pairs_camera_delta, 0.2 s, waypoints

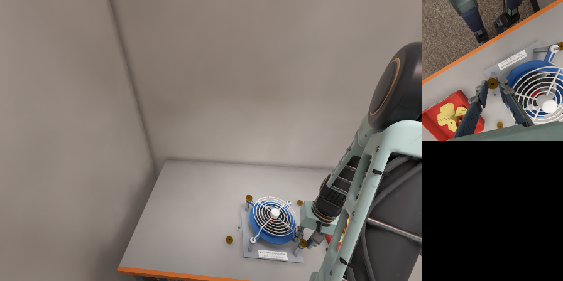R 332 360 621, 0 81 58, -95 -19 27, 27. Base. Camera 1575, 0 -81 -59

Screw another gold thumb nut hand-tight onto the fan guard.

position x=+0 y=+0 z=+0 rotation rx=+0.0 ry=+24.3 rz=+17.6 grip=-8 | base forward=+0 left=+0 turn_left=+0.0
